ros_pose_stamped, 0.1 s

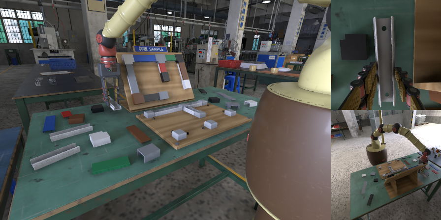R 797 183 58, 0 0 -100, -27 -96 0, 35. Base. Camera 98 597 307, 61 -71 -36, -75 -66 2
pose: {position: {x: 0.7966, y: 0.1829, z: 0.0584}, orientation: {x: -0.991, y: 0.135, z: -0.002, w: 0.000}}
gripper: {position: 0.0347}
base: {forward: 0.0000, left: 0.0000, turn_left: 0.000}

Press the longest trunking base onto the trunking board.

pose: {position: {x: 0.7631, y: 0.1973, z: 0.0852}, orientation: {x: -0.991, y: 0.135, z: 0.000, w: -0.001}}
gripper: {position: 0.0000}
